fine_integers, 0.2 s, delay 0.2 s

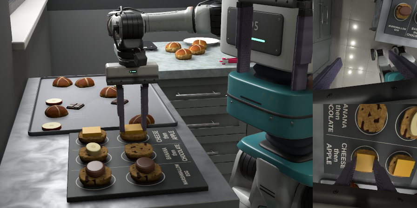R 399 -151 45, 0 0 -100, 94 -33 0, 45. L 345 283 272, 0 0 -100, 0 -100 0, 128. Base. Camera 891 872 465, -46 -84 -30, -88 48 0
39903,-15098,4532,25656,18122,14,4499,34477,28316,27222,-31414,2,-2,12800,0,0,0

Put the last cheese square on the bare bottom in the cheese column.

39894,-15212,4721,25655,18128,16,5900,34476,28316,27226,-31415,1,-2,12800,-3,3,1
